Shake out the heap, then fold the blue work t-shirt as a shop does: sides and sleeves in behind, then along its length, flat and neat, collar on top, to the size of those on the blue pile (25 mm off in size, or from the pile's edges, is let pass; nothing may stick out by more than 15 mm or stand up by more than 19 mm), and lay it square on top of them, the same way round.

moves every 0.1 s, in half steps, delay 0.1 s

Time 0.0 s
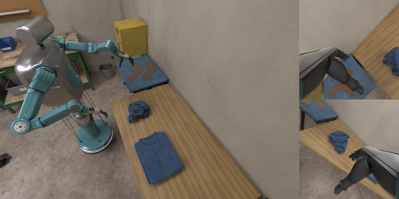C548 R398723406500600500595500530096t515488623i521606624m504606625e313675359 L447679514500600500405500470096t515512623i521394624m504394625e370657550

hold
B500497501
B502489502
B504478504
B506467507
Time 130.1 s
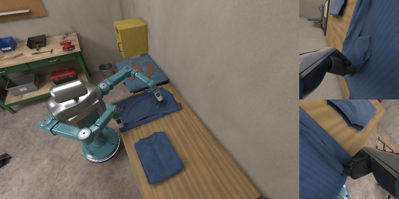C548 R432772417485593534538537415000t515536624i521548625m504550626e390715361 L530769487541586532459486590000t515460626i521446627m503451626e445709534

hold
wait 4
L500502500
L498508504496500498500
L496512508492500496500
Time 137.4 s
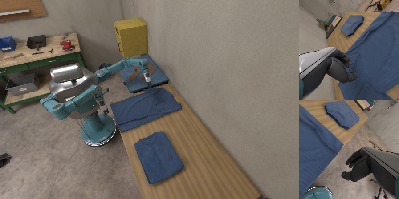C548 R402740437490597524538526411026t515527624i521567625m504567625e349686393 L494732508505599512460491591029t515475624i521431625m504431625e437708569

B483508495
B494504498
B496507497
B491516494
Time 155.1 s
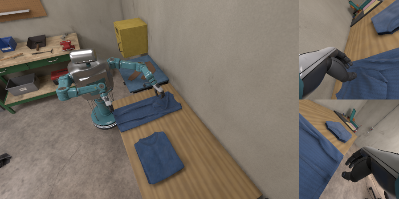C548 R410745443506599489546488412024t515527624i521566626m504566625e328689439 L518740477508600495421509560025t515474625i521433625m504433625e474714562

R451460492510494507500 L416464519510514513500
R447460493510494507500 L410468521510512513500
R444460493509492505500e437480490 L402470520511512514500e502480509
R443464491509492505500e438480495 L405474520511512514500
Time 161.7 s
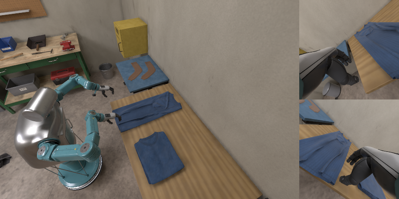C548 R427744409523597510589475537052t515513624i521580626m504580625e415692325 L401743481520598510414522453051t515486625i521420626m504420625e320720514

R505538494507500482500e505522504 L504542439511508481500
R505540494508500481500 L503542448511508481500
R504540495508498481500 L505544454510508480500
R502540493508498484500 L505544464510506480500
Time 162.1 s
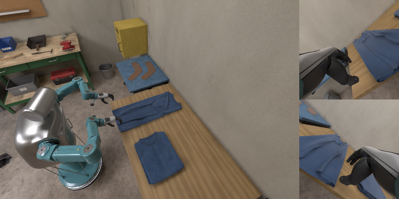C548 R429751408534593515585463536052t515513624i521580626m504580625e416696325 L402751470532594515416535459052t515486625i521420626m504420625e323726512

R502542496506498485500 L504544472509504483500
R502546496506500488500e506534511 L505546476507504487500
R503550498504500489500e505534514 L506550478504502489500
R503552498503500490500e504538512 L505554484504500492500
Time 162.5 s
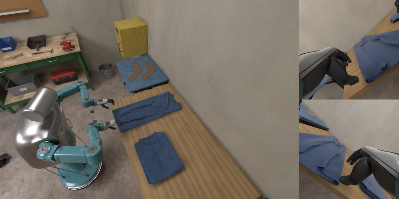C548 R430761407545587520580451535052t515513624i521580626m504580625e418706327 L404761463545587520420549465052t515486625i521420626m504420625e325737508

R503552498504500492500e501540514 L503552485504500492500
R500550497504500492500e501538512 L503548488504500492500
R500544497504500492500e500536513 L503544490504500492500
R499536498502500493500e500528510 L502536496502500493500
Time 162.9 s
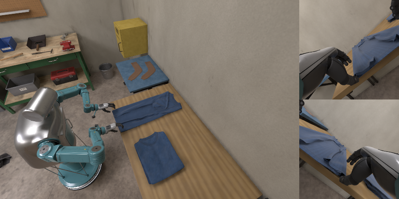C548 R430772407550583522576445533052t515513624i521580626m504580625e418714330 L405772460550584522423555467052t515486625i521420626m504420625e325743505

R500528500502500496500 L499530498502500496500
R500524500 L500524500
R500522500 L500522500
R500520500 L500518500
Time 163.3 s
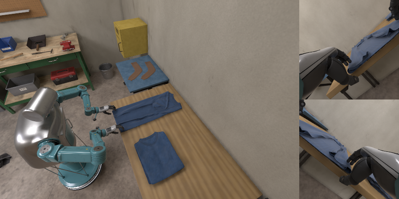C548 R430778406553582523575443533052t515513624i521580626m504580625e418719331 L405778460552582523425557467052t515486625i521420626m504420625e324746504

R500516500 L500516500
R500512500 L500512500
R500508500 L500508500
Re499510496 L500504500
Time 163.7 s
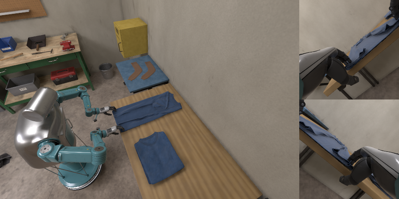C548 R430781407553582523575443533053t515513624i521580626m504581625e418720332 L405781460552582523425557467052t515486625i521420626m504420625e324747503

Le504494502
R502502499
Rm500499500 Lm501500500
hold
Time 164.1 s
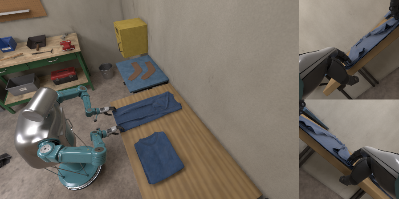C548 R430781406553582523575442533053t515513624i521581626m504581625e418721331 L405781460552582523425557467052t515486625i521420626m504420625e324747503

Ri500499499
Rm499499500
R497502500 L499500498
R492502496i499499500 L495502496m499500500
R489500496 L492502496
R488500494m501500500 L492502496
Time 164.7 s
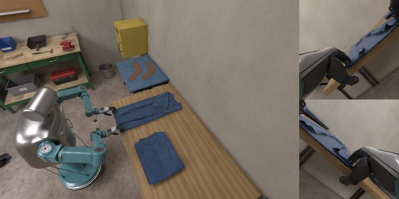C548 R429781406553582523575443533053t515513624i521581625m503580625e417722331 L404781459552582523425557467052t515487625i521419626m504419625e324747503

R488502494 L490502497i499501499
R488502494 L490502497
R489502496 L492500496
R488502497 L492500496i500502500m501501500
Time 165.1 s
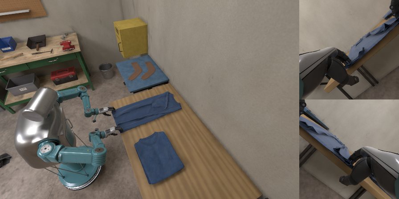C548 R427781405553582523575443533053t515513624i521581625m504581625e417723331 L402781458552582523425557467053t515487625i521419625m504419625e323748503

R489502496i501498501e498512497 L493502498
Ri501497501 L496502498
hold
Ri500496500m499499500 Lm500502500
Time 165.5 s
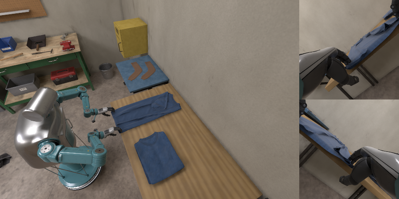C548 R425781404553582523575442533054t515513624i521582626m504581625e417724330 L401781458552582523425557467052t515487625i521419625m504419625e323748503

Li500501501
Rt500503500m500497500 Lt500497500i500504501m500503500
R500500500t500505500i500495499m500495500 L501500502t500495500i500505500m500505500
R501498502m500495500 L501498502i500505500m500505500
R501498502t500504501i500495500m500495500 L503498500t500496500i500505500m500505500
R503498500t500504500i500495500m500495500 L503498500t500496500i500505500m500506500
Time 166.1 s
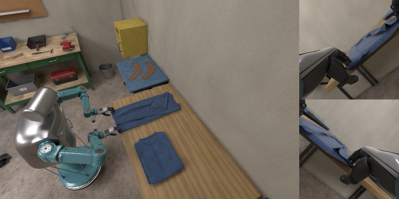C548 R425781404553582523575442533046t515517624i521579625m504577626e417724330 L401781458552582523425557467045t515482625i521422626m504422626e323748503

R503498500t500504500i500495500m500494500 L503498500t500496500i500506500m500506500
R500498500t500504500i500494500m500494500 L501498502t500496500i500506500m500506500
R500496500t500504500i500494500m500494500 L501498502t500495500i500507500m500506500
Rt500504500i500494500m500493499 L501498502i500507499m500507499
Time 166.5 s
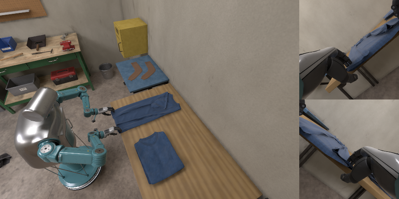C548 R426780404553582523575442533037t515522624i521575626m504573626e417723330 L402780458552582523425557467036t515478625i521427626m504427626e323747503

R503498500t500504500i500494500m500493499 L503498500t500495499i500508499m500507499
R503498500t500504500i500494500m500493499 L501498502t500495499i500507499m500507499
R503496500t500504500i500493500 L501498502m500506500
Rt500504500i500493500m500494500 L501498502t500497500i500505500m500506500
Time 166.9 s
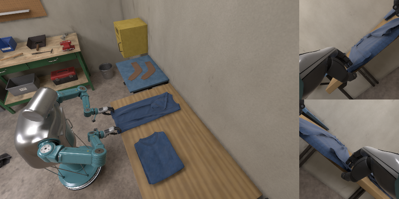C548 R426779405553582523575443533027t515526625i522569626m504567626e417723329 L402779458552582523425557467024t516472624i521434625m504434626e323747504

R501498502t500505500i500492499m500494500 L503498500i500505500m500506499
R501496502t500505500i500491499m500494500 L503498500t499497500i500505500m500507499
Rt500505500i499491499m500493499 L501498502t499497500i500506499m500507499
R502498499t500505500m500493499 L501498502t500496500i500506499m500506499
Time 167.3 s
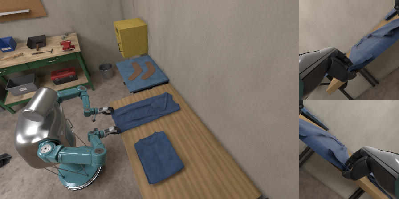C548 R426778405553582523575443533015t515532625i522562626m504561626e417722329 L403779458552582523425557467016t515470624i521438626m504439626e324747504

R502498499t500505500i500492499m500493499 L501498502i500506500m500506499
R503498500t500505499i500492499m500494499 L503498500t500496500m500506499
Rt500506499i500493499m500494499 Lt500496500i500505500m500506500
Rt500505500i500493499m501494500 Lt500496500i500507499m500506499
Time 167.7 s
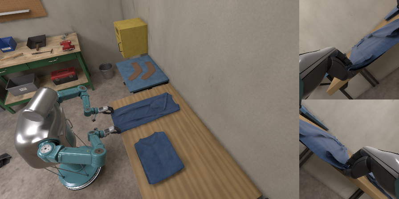C548 R426778405553582523575442533005t515536625i521557626m504555626e417722329 L403778459552582523425557467008t515467624i521443626m504444626e324747504

R500502500i500496499m501494500 Lt500495500i500507499m500506499
Rt500503500i500498499m500493499 Lt500494500i500507499m500502499
Rt501517494i498487495m500492496 Lt500492499i500502499
Rt503532485i497477490m501488493 Lt501488497i499509497m501506498
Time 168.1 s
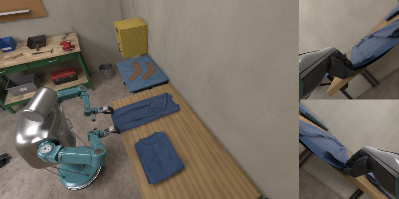C548 R426777405553582523575442533001t515536626i522554626m504551627e417722329 L403777459553582523425557467005t515466626i522446627m504446626e324746504

Rt505541477i497471485m502486491 Lt502473489i498519492m501512495
Ri497471485 Lt505460479i497526486m501516492
Lt506456476i497527485m501516491
Li498527485
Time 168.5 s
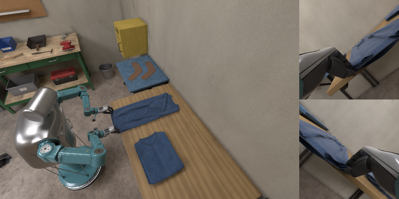C548 R426777405553582523575442533000t516539625i521552626m504546624e417722329 L403777458552582523425557467000t515465625i520450626m505449625e324746504

Rt505540478i496471485m502489494
Rt505541477 Lm500515492
Ri496471484 Lt505458477
Rt505542477
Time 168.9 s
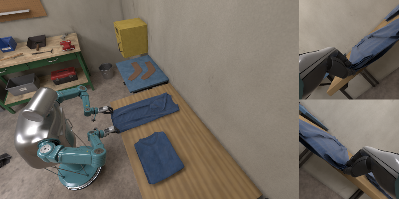C548 R426777405553582523575442533000t516539625i522551626m504545624e417722329 L403777458552582523425557467000t515464625i521450626m504450626e324746504

Rm502489494
hold
R502502499 L501502502
R500494500498500501500 L500496503498500501500
R499486498498500504500 L498488501498500504500
R498482497498502504500 L497482500498500504500
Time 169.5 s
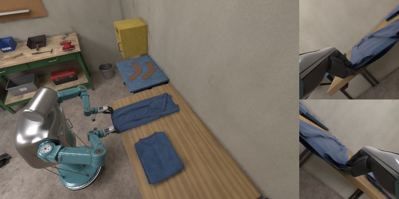C548 R426777405552582523575443533000t516539625i522552626m504544624e417722329 L403777459552582523424557467000t515464625i521450626m504450626e324746504

R496482498498502504500 L497482500498500504500
L498488501
R500496500 L500496500e502490503
hold
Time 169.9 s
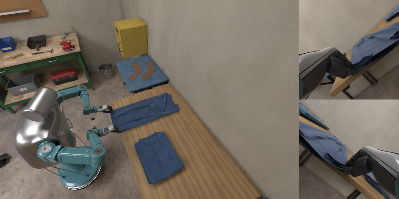C548 R425774404550584521577446533000t516539625i522552626m504544624e418719328 L402774458550584522423554467000t515464625i521450626m504450626e324744505

hold
hold
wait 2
B498500500
B489500500
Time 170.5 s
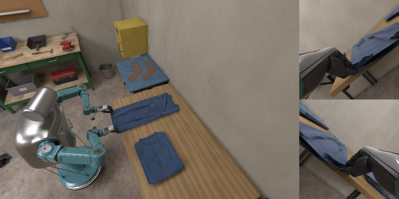C548 R426774404550584521577446533000t516539625i522552626m504544624e417719328 L402774458550584522423554466000t515464625i521450626m504450626e324744505

B475500500
B460500500
B452500500
B452500500
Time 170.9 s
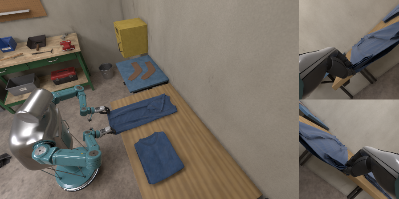C548 R414774399550584521577446533000t516539625i522552626m504544624e403719322 L390774453550584522423554466000t515464625i521450626m504450626e310744498

B460500500
B474500500
B490500500
hold
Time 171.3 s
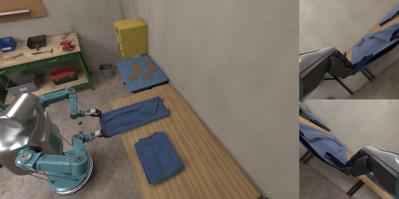C548 R399773393550584522577445533000t516539625i522552626m504544624e391719316 L376774447550584522423555467000t515464625i521450626m504450626e298744493

hold
hold
hold
hold
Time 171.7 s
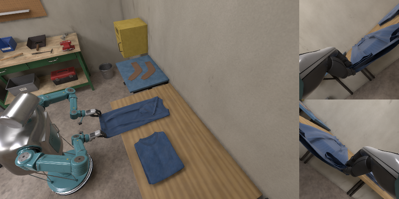C548 R400774393550584521577445533000t516539625i522552626m504544624e392719317 L377774447550584522423554467000t515464625i521450626m504450626e299744493

hold
hold
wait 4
R501482502498500504500 L503482500498500504500
R505462504498500507500 L504462502498500507500
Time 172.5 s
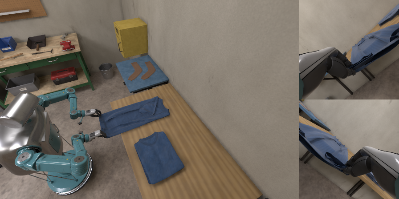C548 R400773393549584521578446533000t516539625i522552626m504544624e392718316 L377773447549585521423553466000t515464625i521450626m504450626e299743494

R508454504496500508500 L508452504496500508500
R511454504496500508500e502458486 L511454504496500508500
R514452505496500508500e500456487 L512452506496500508500
R515452506497500510500e497458487 L515450506497500510500
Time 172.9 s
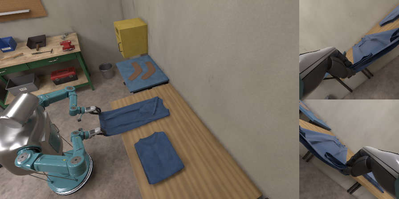C548 R402763394544588519581452535000t516539625i522552626m504544624e392710314 L379763448544588519420548465000t515464625i521450626m504450626e302738495

R515452506497500510500 L516450508497500510500
R518450507496500508500 L518450507496500508500
R519448508495500509500 L519448508496500508500e518462504
R523446510495500509500 L523446510496500508500
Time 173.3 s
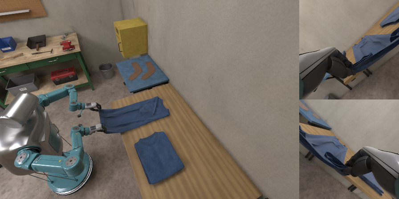C548 R406753395538591516584459536000t516539625i522552626m504544624e391703311 L382752449538591517417542464000t515464625i521450626m504450626e306730495

R526444510497500510500 L524444512495500509500
R527442512497500510500e492458493 L527442512496500511500
R531442514496500508500 L531442514497500510500
R532444516496500508500 L534446514496500508500
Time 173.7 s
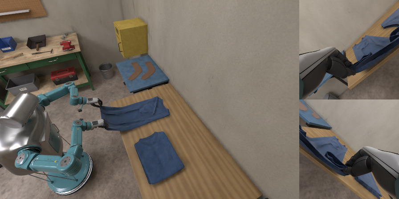C548 R411741398532594514586465537000t516539625i522552626m504544624e390695310 L388741452531594514414534463000t515464625i521450626m504450625e310722494

R535448516496500511500 L535448516495500509500
R537450515496500511500 L537448515496500511500
R539452515496500511500 L538452516496500511500
R542454518494500512500 L541456517494500512500e523460485
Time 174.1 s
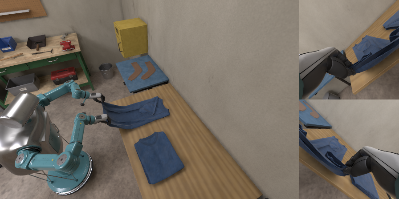C548 R419730401524597510589474538000t516539625i522552626m504544624e389690313 L395730455524597511411526461000t515464625i521450626m504450625e315716491

R543456520494498512500 L543456520494500512500
R542460518496500511500 L542460518496500511500
R527474509498500507500 L526474510498500507500
hold
